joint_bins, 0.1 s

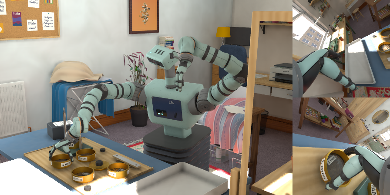R joints 114 34 -124 49 119 -84 129, 716 -253 863, 0 -1 -100, 42 -91 1, 81, tips 13 -14 101, 18 95 101, 3 93 103. L joints 154 83 -89 106 146 -127 112, 450 238 1232, 0 0 -100, -96 -27 0, 81, tips 13 10 103, 18 -89 104, 3 -90 105. Torso joints 153. Base. Camera 1831 925 1557, -82 -52 -24, -53 85 1

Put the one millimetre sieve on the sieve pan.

135 133 130 133 130 122 126 252 128 128 128 128 128 128 128 128 128 128 128 128 128 128 128 128 255 128 128 128 128 128 128 128 128 128 128 128 128 128
